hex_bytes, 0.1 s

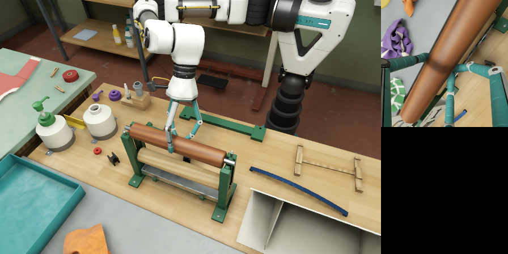R -69 600 469, -15 91 -39, 37 42 83, 38, tips 0 -36 199, 6 19 195, -6 19 195. Base. Camera 830, -4 75 66, 100 5 0

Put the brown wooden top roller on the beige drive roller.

80984A897800800800DF4800800800800800800800800800800800800
